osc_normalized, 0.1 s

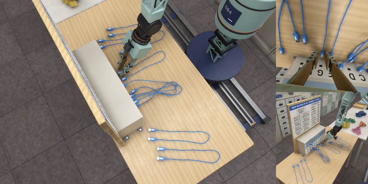R 851 -32 34, 50 -1 -87, 2 100 0, 26. Camera 1017 463 1093, -15 -30 -94, -86 51 -2

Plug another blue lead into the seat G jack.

[0.003, -0.001, -0.009, 0.000, 0.000, 0.000, 0.71]
